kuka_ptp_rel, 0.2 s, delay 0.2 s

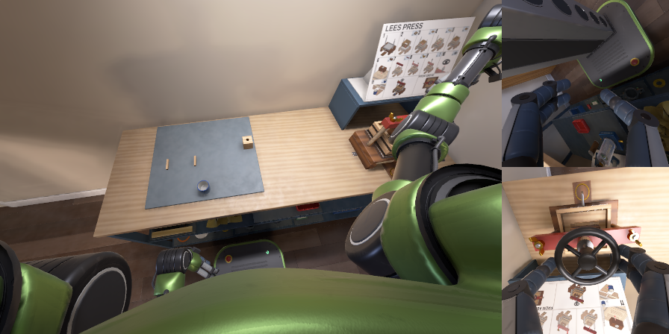R joints 48 69 54 -25 -91 -147, 529 -794 1153, 1 0 -100, -1 100 0, 87, tips 0 -50 145, 12 53 147, -12 53 147. L joints -1 -53 135 -1 -74 -131, 110 153 758, -32 -47 -82, 60 57 -56, 44, tips 0 31 146, 12 -30 147, -12 -30 147. Torso joints 577. Base. Head -9 60. Camera 98 -12 1566, 49 -7 -87, -15 -99 0

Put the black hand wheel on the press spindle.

R: PTP_REL {A1 0.01, A2 -0.38, A3 0.02, A4 0.00, A5 0.34, A6 0.14}
R: GRIP(71.8)
L: PTP_REL {A1 0.07, A2 0.00, A3 -0.01, A4 0.02, A5 0.00, A6 -0.07}
